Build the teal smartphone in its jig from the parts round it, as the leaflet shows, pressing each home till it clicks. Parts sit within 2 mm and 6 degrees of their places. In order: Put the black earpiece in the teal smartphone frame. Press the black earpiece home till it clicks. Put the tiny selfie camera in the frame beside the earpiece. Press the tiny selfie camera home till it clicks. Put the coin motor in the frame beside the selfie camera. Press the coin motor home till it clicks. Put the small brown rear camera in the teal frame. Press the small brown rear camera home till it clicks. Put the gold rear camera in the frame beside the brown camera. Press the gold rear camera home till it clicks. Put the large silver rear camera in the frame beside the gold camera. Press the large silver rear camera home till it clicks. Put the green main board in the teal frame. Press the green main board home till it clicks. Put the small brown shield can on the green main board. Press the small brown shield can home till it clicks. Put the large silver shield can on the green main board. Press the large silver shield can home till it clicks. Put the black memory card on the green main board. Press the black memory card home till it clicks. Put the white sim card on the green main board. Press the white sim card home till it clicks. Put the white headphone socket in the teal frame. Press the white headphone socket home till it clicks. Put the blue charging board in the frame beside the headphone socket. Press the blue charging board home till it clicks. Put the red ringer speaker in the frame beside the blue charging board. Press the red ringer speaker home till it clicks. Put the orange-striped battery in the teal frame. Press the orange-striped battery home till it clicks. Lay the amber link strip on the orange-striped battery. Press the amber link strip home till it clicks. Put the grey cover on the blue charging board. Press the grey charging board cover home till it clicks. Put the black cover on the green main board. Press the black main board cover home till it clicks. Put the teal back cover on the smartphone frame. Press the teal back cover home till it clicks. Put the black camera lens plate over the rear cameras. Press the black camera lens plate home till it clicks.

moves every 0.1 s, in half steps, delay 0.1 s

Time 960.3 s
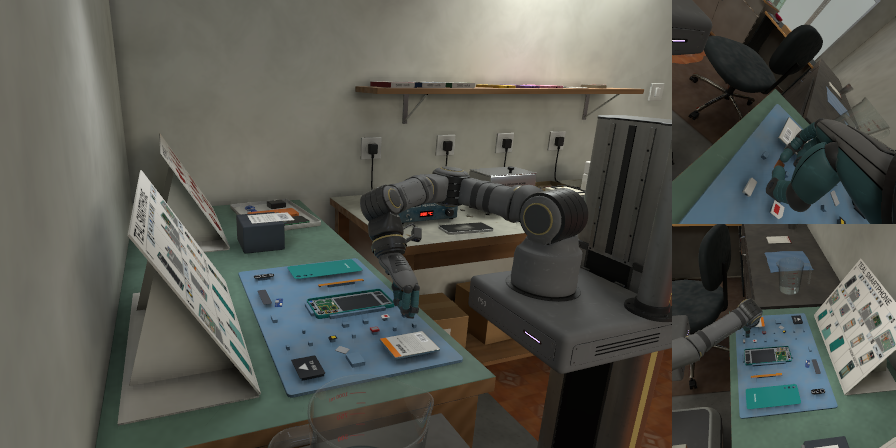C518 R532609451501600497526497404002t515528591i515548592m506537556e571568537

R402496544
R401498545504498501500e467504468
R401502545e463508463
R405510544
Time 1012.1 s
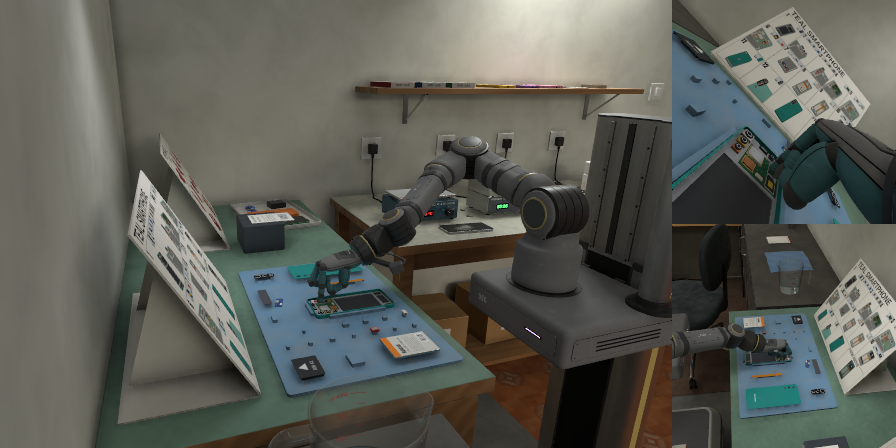C518 R494611472462591487414459470000t518537568i515537604m505536562e583551542

R501482501500500497500
R517480508504500484500
R531480517510500473500
R530484516508500475500
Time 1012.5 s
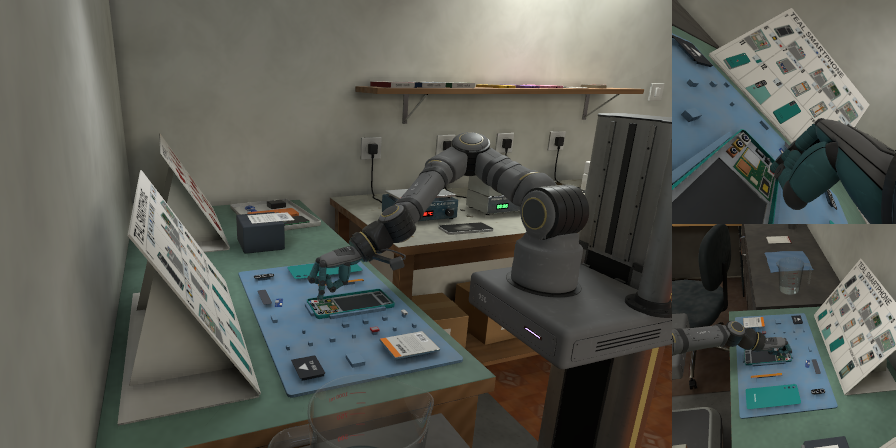C518 R495609472463592488413461470000t518537568i515537604m505536562e584547541

hold
hold
hold
hold
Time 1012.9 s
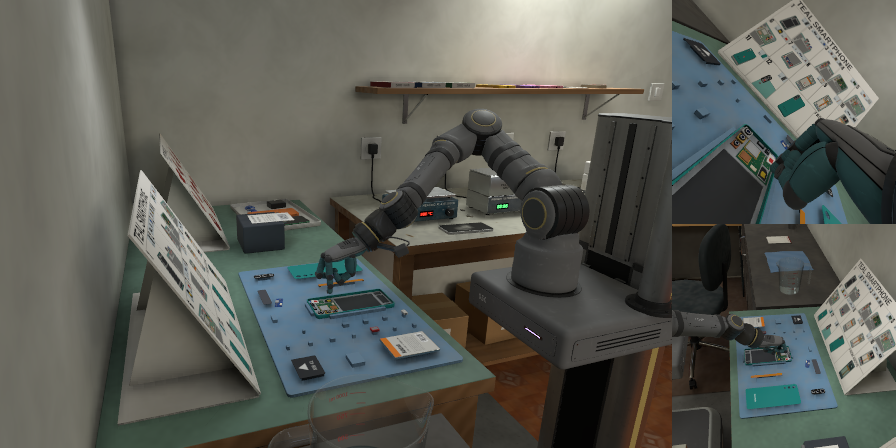C518 R499607474474596491409472469000t518537568i515537604m505536562e586534536

hold
Rt501501501i499504502m500500501
Rt510511505i497527505m500502515
Rt521523507i500554499m498523538
Rt526534502i505571482m498567538
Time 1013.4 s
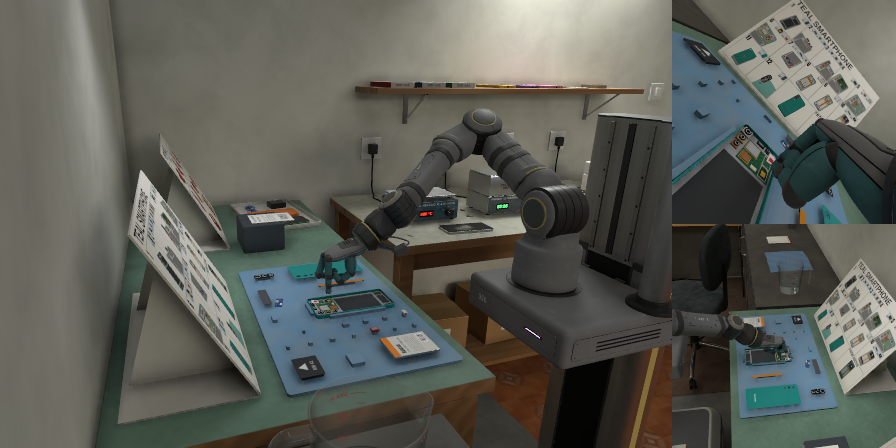C518 R499607474474596491409472469000t520539569i514544606m505536565e586534536

Rt522537493i508558475m499585514
Rt512531486i507534479m501572486
Ri505515487
Rt501507493i503505495m501511490
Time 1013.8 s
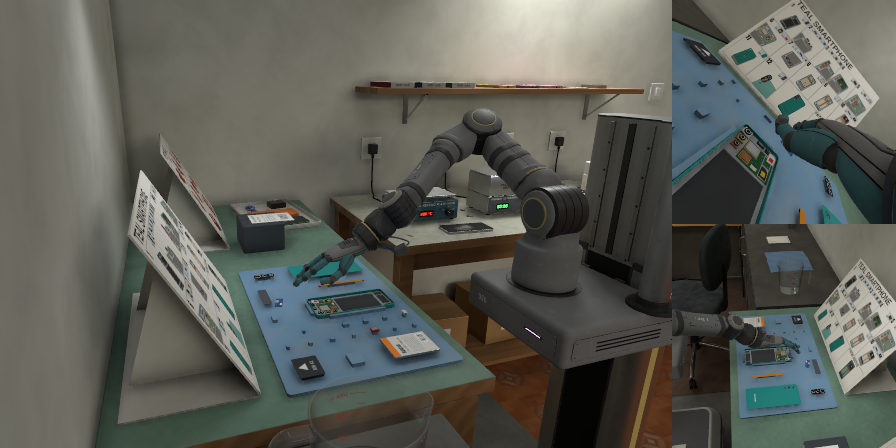C518 R499607474474596491409472469025t550577570i519614589m503616598e586534536

Rt498499502i503497503m500482512
Rt494491511i503488510m500433515
Rt487485515i502481514m501410483
Rt481484513i501478514m501429452
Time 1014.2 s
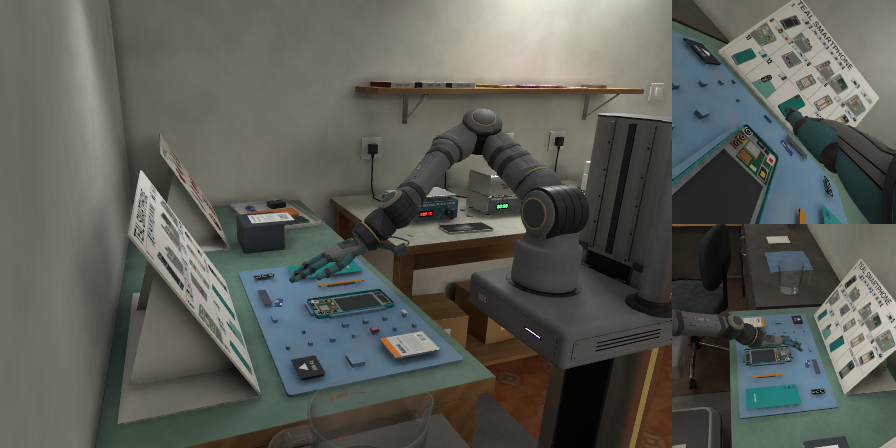C518 R499607474474596491409472469014t548583567i523614588m504604603e586534536

Rt484489508
Rt490493503i500492504
Rt496498499i500497501m500500493
Rt498498500m500501497
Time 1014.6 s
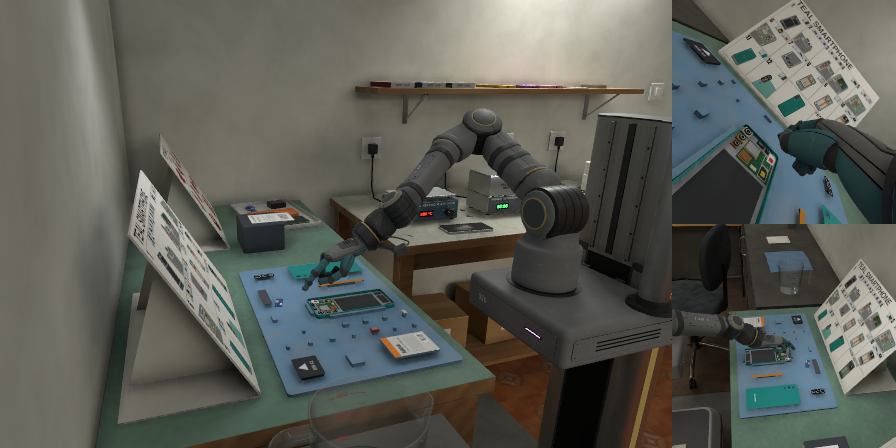C518 R499607474474596491409472469000t529568580i524594602m505533556e586534536

R501500501501500499500t500499500
R504504504
R510510507501500496500t500499500
R513516513501500493500
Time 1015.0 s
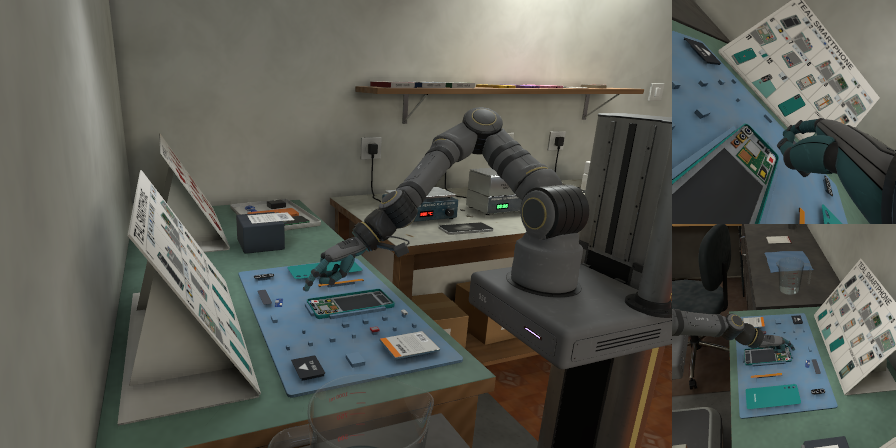C518 R499608474474596491409473469000t528566579i524593602m505534554e586534536

R516518516503500492500
R518520518503500492500
R518518516503500492500e508484492
R513514513e506486492
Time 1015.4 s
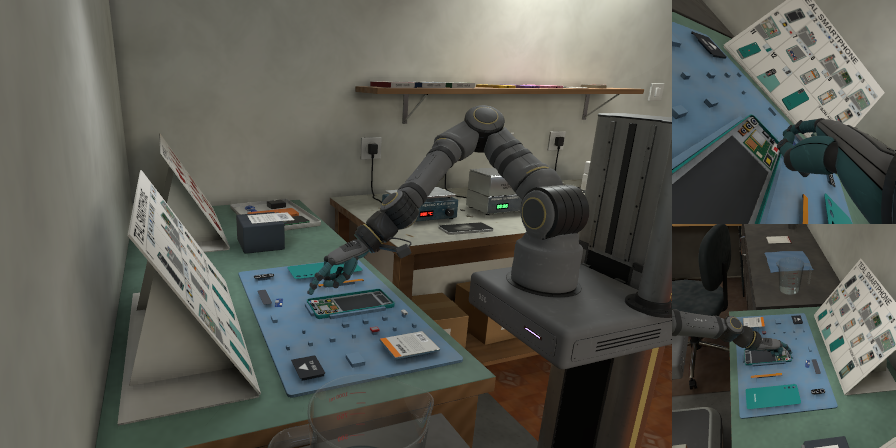C518 R501610477478597493408477469000t527566579i524593602m505534553e587533535

R507508507
hold
hold
hold
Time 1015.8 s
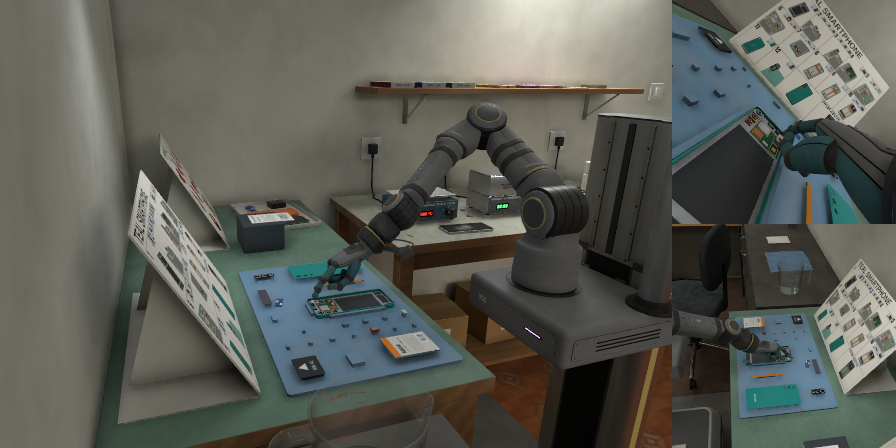C518 R503612478480598493408479468000t527566579i524593602m505534553e588531534

R500504500
R500508500
R501510501
R500510500
R500508500
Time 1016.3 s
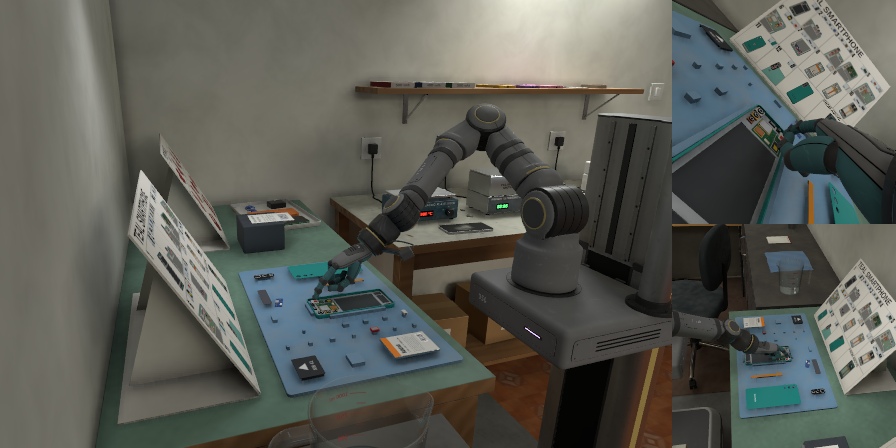C518 R504613478480598493408479468000t527566579i524593602m505534553e588532535

R500506500
R499504501
hold
hold
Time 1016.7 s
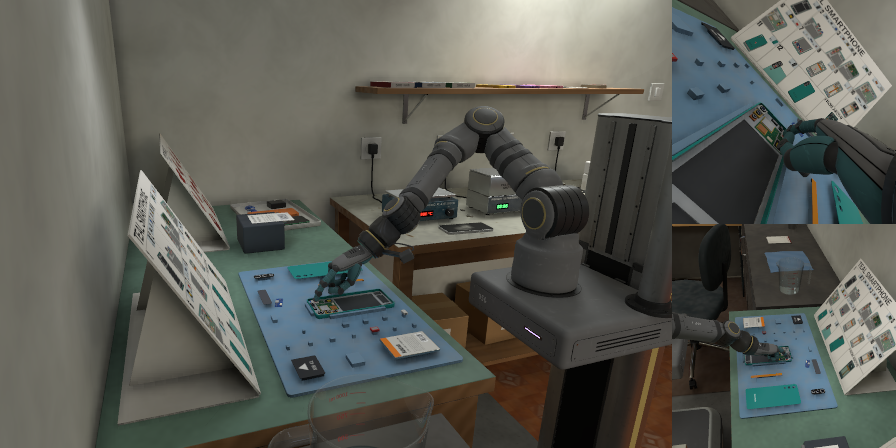C518 R504614479480598493408479468000t527566579i524593602m505534553e588533536

R499500499
hold
hold
Ri500499500
R500502500
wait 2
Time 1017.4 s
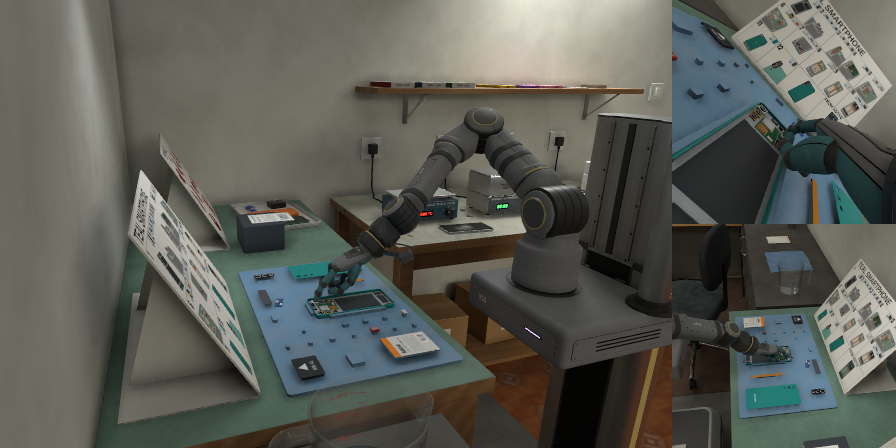C518 R504614478480598493408479468000t527566579i524592602m505534553e587534536

Ri500499501
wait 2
R500502500
R501502499
R503502500
R506502500
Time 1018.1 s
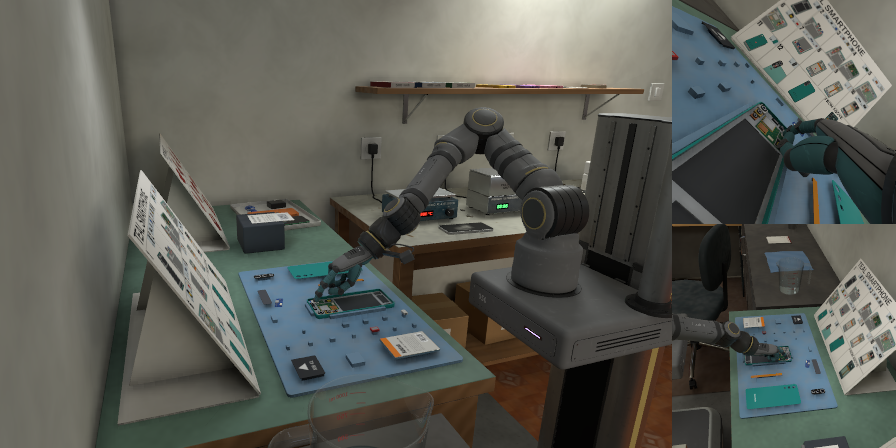C518 R504615479480598493408479468000t527566579i524593602m505534553e588534536

R506502500
R506502500i499499500
R504502499
hold
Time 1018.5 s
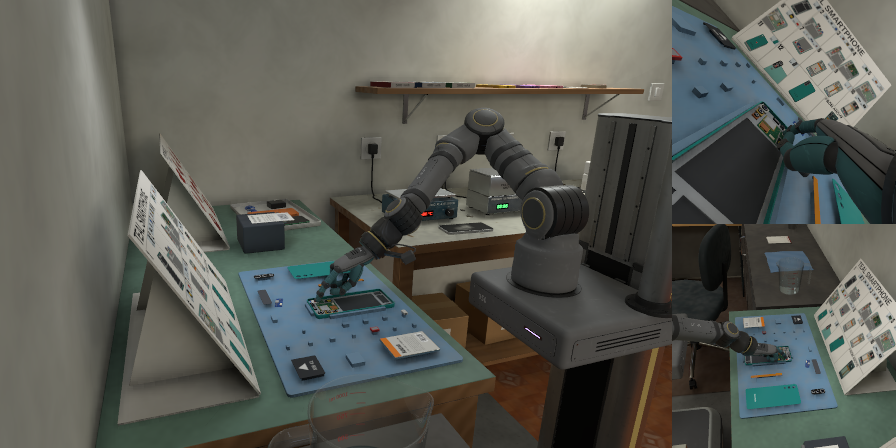C518 R505615479480598493408479468000t527566579i524593602m505534553e588534537

Ri500498501
Ri500497501
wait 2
R500496500i501497501
R500492500
R500484500
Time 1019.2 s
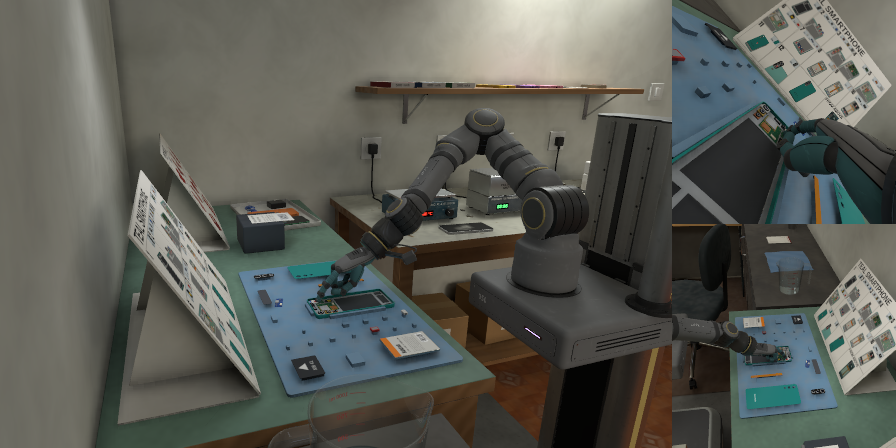C518 R505615479480598493408479468000t527566579i524593602m505534553e588534537

R499482499500500497500i500499500
R489482494504504487500i500501500
R475482489508510477500i500502499
R462478482510514470500e460418378
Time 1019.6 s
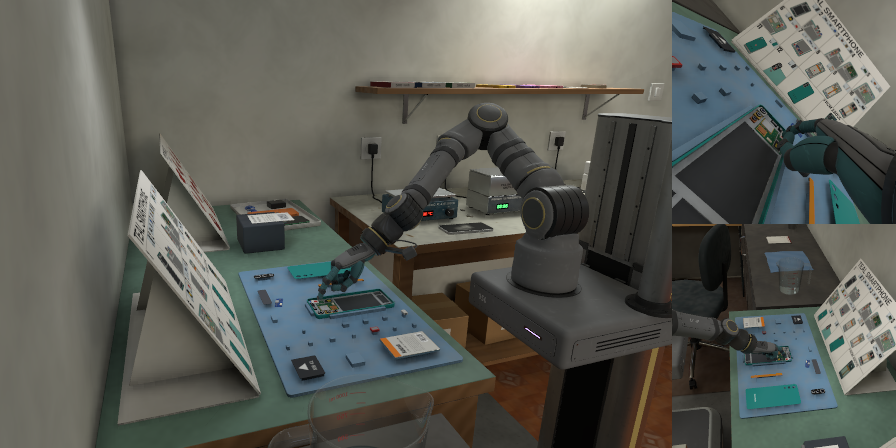C518 R505612479482598494407481469000t527566579i524590602m505534553e589530534

R453472479508516469500e456452405
R453470479508516469500e453494451
R459476479507514467500e450522485
R469482480506512469500
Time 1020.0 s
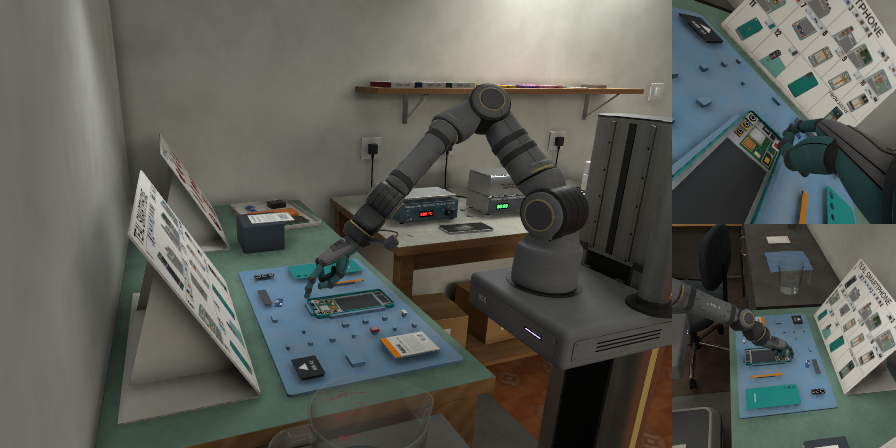C518 R499609476498600500403498476000t527566579i524592602m505534553e582521518

R479488484503508475500
hold
R496496496501502493500
hold
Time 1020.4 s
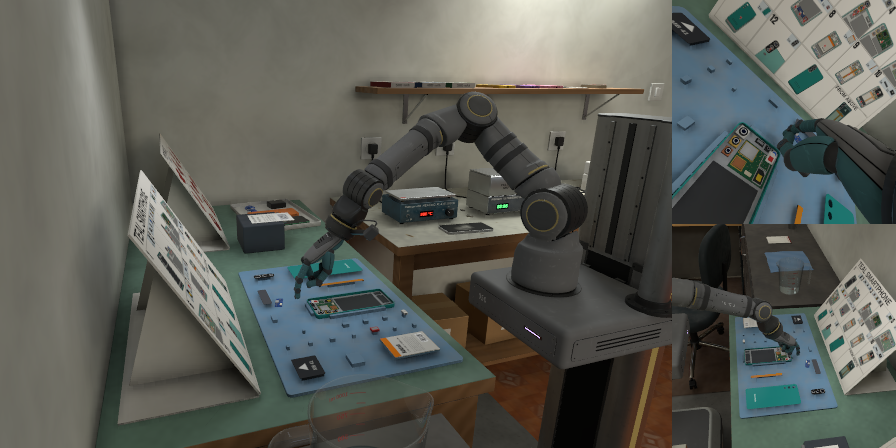C518 R495607474513599502403513481000t527566579i524592601m505534553e575525518

hold
hold
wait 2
Ri500501500
Rt506504499i500508497m500498511
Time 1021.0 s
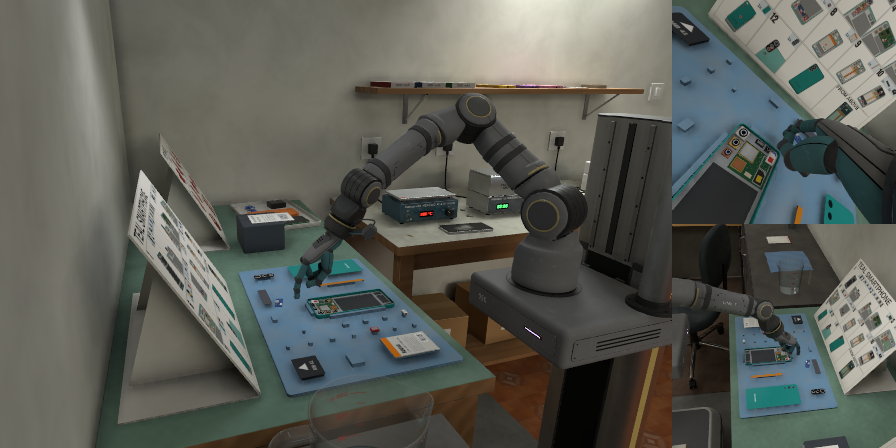C518 R495606473514599503403514481000t527566579i524592601m505534553e575525518

Rt514510496i499515492m499510538
Rt518515490i498523484m499553552
Rt514518484m499593524
Ri498511490
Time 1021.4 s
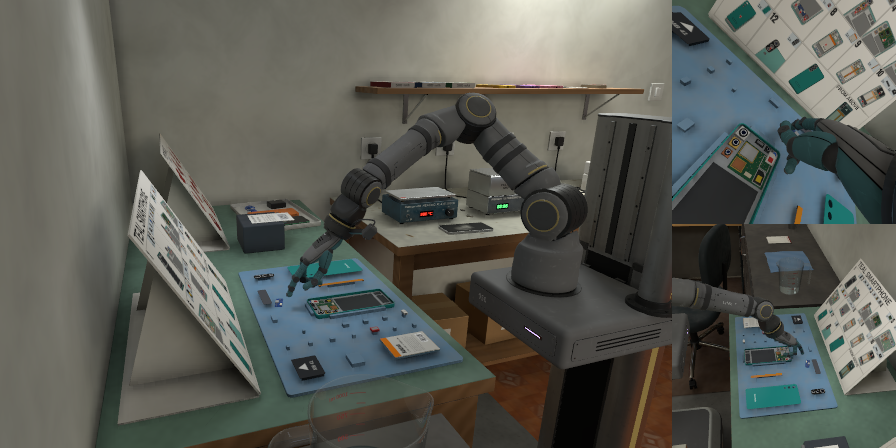C518 R495606473514599503403514481000t543576575i523611591m503557602e575525518

Rt500509489i499506494
Rt500503495i499502498m500512491
Rt502495502i496488511m500489507
Rt499483510i492460523m499451514
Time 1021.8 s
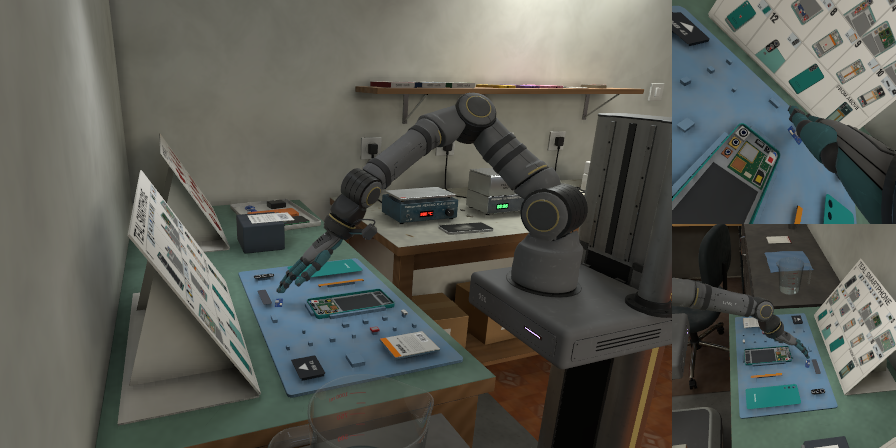C518 R495606473514599503403514481021t547587562i522618584m504623591e575525518

Rt490471512i493434521m500421492
Rt478463505i496435510m502429464
Rt475466497i500455499m504460459
Rt482477495i501480497m503489474
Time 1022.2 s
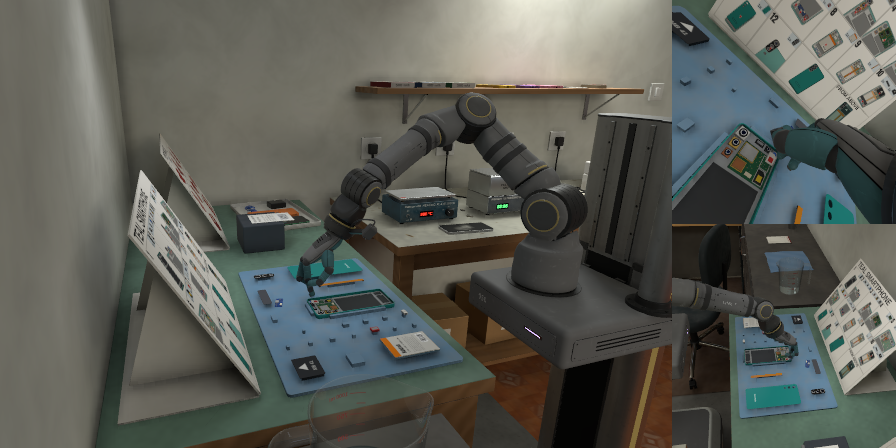C518 R495606473514599503403514481000t533557573i513553608m505541579e575525518

Rt490487496i501492498m500498492
Ri500498499m500500497
R496502499500500497500e499514501
R490504496500500494500t499499499m500500499
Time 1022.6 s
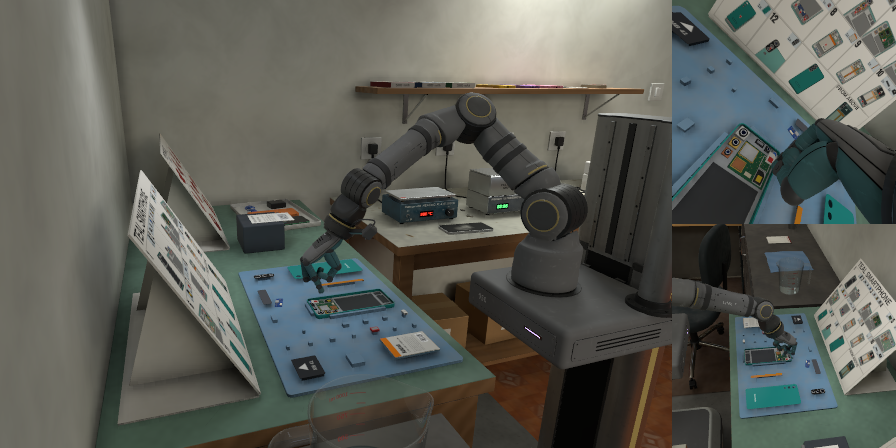C518 R495606473514599503403514481000t520538568i514541605m505537563e575525518

R482508493501500490500i500501500
R472512489504500484500t499499500i500501500
R469516486504500482500t499500500i500501500
R473514487503500483500t499500500i500501500
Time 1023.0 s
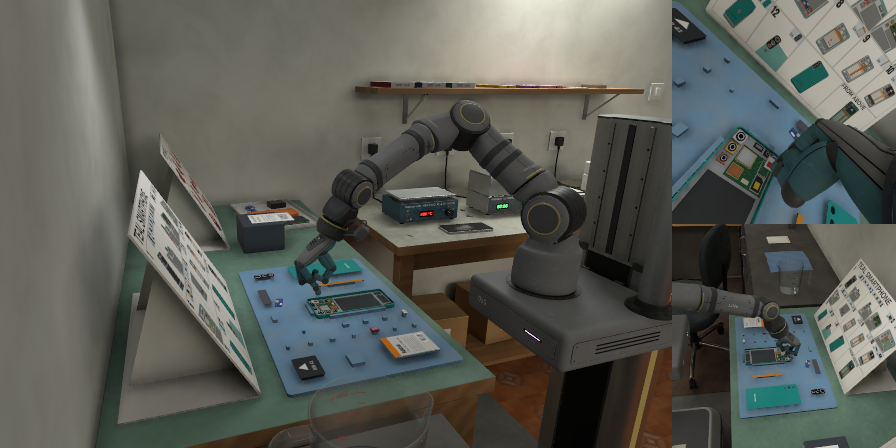C518 R492608472519598504404520482000t519537568i515539604m505537563e572529517

R482510490i500501500
Rt499500500i500501500
Ri500501500
Ri500501500
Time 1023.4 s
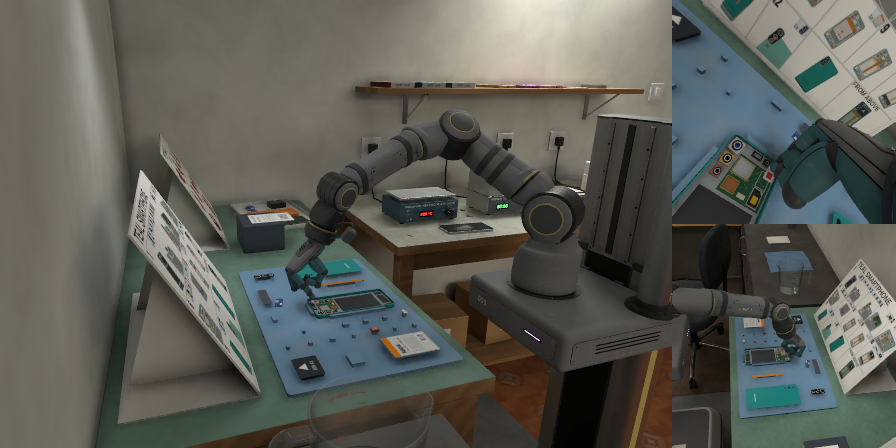C518 R490609471525597505405526482000t518537568i515538604m505537563e566534515

R500500500i500501500
Ri500501500
hold
R499500501501500499500i500501500
R496502501501500496500
R494504503
R496506501
